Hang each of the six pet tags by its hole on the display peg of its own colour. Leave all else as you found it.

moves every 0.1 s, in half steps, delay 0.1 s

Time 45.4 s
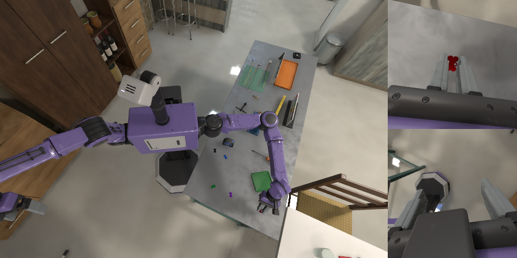C563 R359667255510598482402507481094e414635318 L592766262482588456406498534018e596703369

L463390543507416503500e490490559
L465396542503418505500e490492547
L468410539500428504500e492496536
L473424532498438504500e495498525
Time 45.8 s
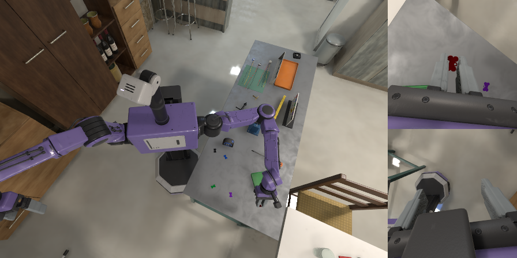C563 R358668256510598482402507481094e415635318 L587750268498589454400495495018e595702377

L479444526497454502500e497498514
L485460517497466502500e498498508
L492478510498480501500
hold
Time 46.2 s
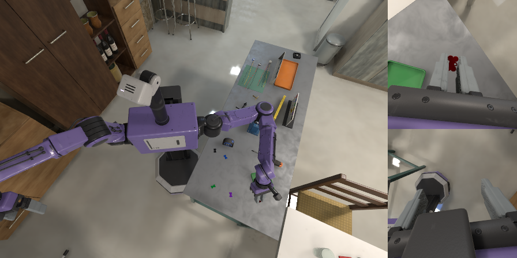C563 R358668256510598482402507481094e414635318 L583741272510588453405493468018e594701380

hold
hold
hold
B497500504
B489500515
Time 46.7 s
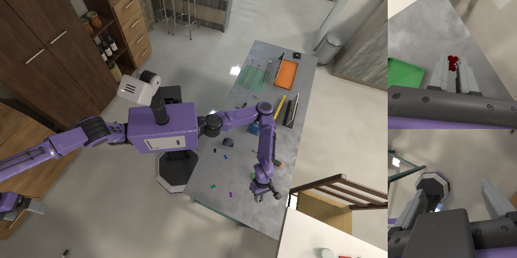C563 R358668255510598482402507481094e414635318 L583740273510588453406493467018e594701380

L499498503 B477499532
R503496508 L501496509 B466499548
B457498559
R504494509 L502496511 B451497567
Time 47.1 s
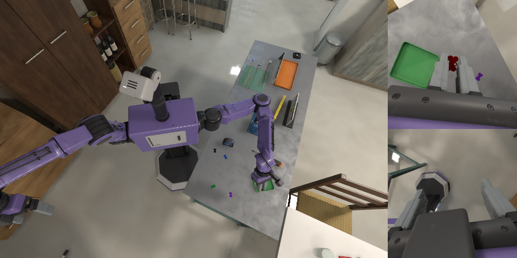C563 R367668254512598483404507473094e418635323 L590741291514588455409494459018e591701400

B449497571
B450497568
L497500499 B454497562
B461498553
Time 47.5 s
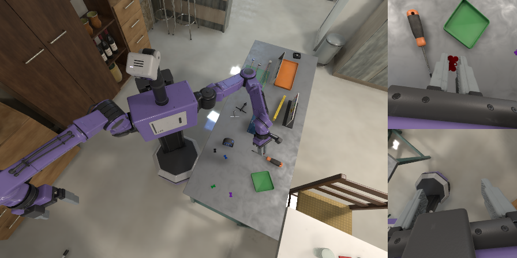C563 R389667260515598485411506454094e424635336 L599740341523588458419493442018e578701447

R498502497 B471499538
L500500493 B483499522
R498506489
R498506489 L501502487
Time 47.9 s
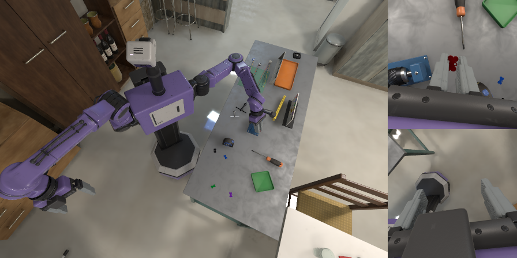C563 R400667266517598487418506443094e426635345 L599740372528587461427493432018e565701474

hold
hold
hold
hold
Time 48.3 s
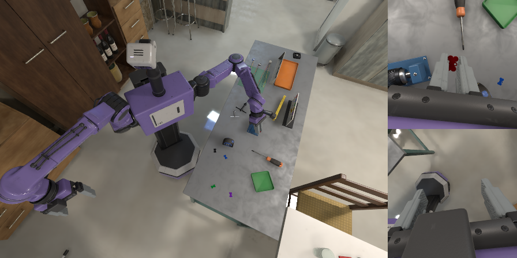C563 R400668264517598487418507443094e426635345 L599740370528588461427494432018e566701473

hold
hold
hold
hold
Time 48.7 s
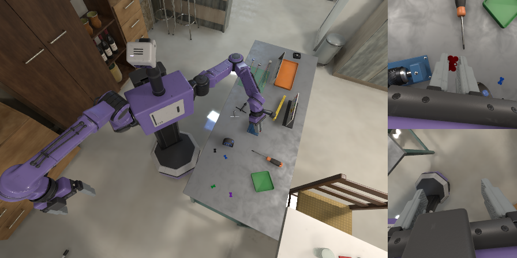C563 R400668265517598487418507443094e426635345 L599740370528588461427493432018e566701473

hold
L513500516497490499500
L527502530494480499500
L544502550489468498500
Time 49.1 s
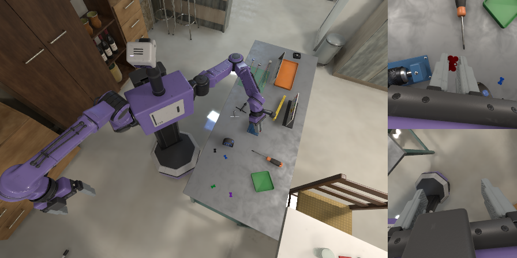C563 R400668265517598487418507443094e426635345 L600740371529587461429493430018e565701475

L554502562485460495500
L560504571481456496500
L564504573481454496500
L565504575479454497500
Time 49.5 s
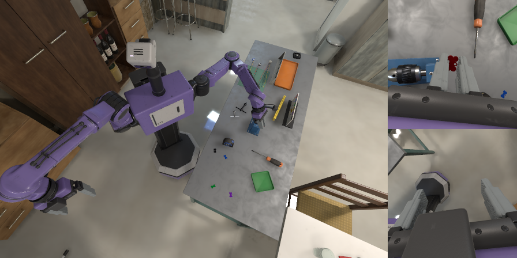C563 R400668265517598487418507443094e426635345 L607741380538584462443489419018e559703480

L566504574478454495500e452510536
L565504575476454496500e451516534
L565504575475456495500e451520531
L565504575473458496500e454524528
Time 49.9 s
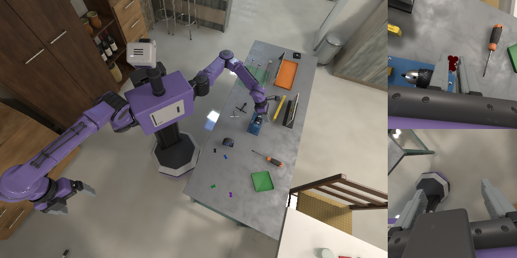C563 R400668265517598487418507443094e426635345 L619742393551578463468477408018e549706487

L564506573472458494500
L563506571471460495500
L563506571471462495500
L562506570468464494500
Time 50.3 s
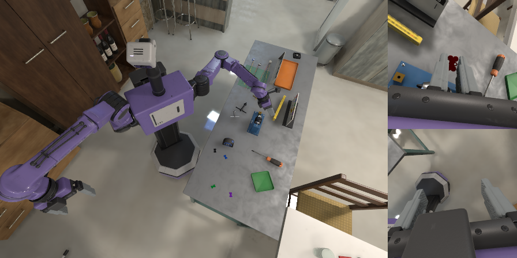C563 R400668265517598487418507443094e426635345 L630742405561570464488463408018e543711490

L562506570468464494500
L560508568468466494500
L558508567468468494500
L557510566468468494500
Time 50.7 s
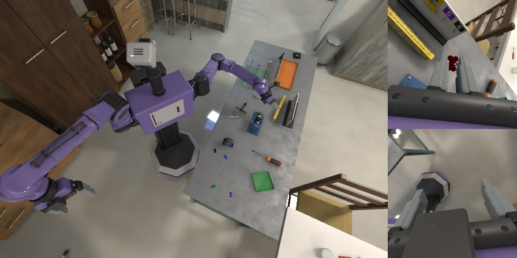C563 R400668265517598487418507443094e426635345 L640743416570562465505447415018e538718491

L556510564467470493500
L556514564467470493500e485544491
L557514563465472494500
L556518564464474492500
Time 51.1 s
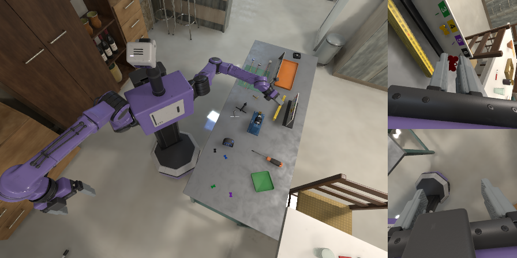C563 R400668265517598487418507443094e426635345 L649745427578553467516432428018e536725490

L554520562464474492500
L554522562464476492500
L553526561464476492500
L554528558461478492500e504532481
